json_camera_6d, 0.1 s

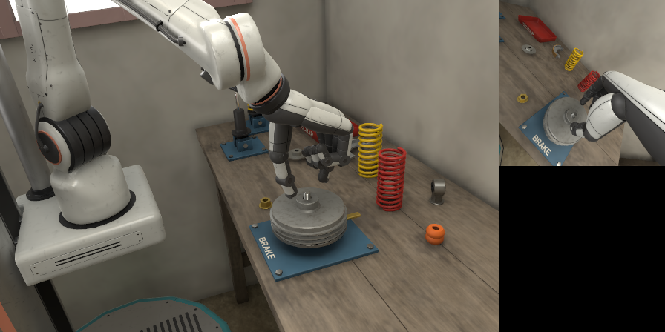R 105 25 710, 11 88 46, 84 -33 43, 32, tips 21 29 177, 21 103 178, 9 62 106, -14 57 94, -30 55 84. Base. Camera 497, -11 -88 -46
{"arm": {"position": [0.105, 0.025, 0.710], "rotation": [-0.531, -0.341, 0.776, 0.840, -0.329, 0.431], "gripper": 0.032, "thumb": [0.021, 0.029, 0.177], "index": [0.021, 0.103, 0.178], "middle": [0.009, 0.062, 0.106], "ring": [-0.014, 0.057, 0.094], "little": [-0.030, 0.055, 0.084]}, "base": [0.000, 0.000, 0.000]}

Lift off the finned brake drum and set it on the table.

{"arm": {"position": [0.105, 0.029, 0.712], "rotation": [-0.531, -0.341, 0.776, 0.840, -0.329, 0.431], "gripper": 0.033, "thumb": [0.021, 0.029, 0.177], "index": [0.021, 0.104, 0.178], "middle": [0.009, 0.062, 0.106], "ring": [-0.014, 0.057, 0.094], "little": [-0.030, 0.055, 0.084]}, "base": [0.000, 0.000, 0.000]}
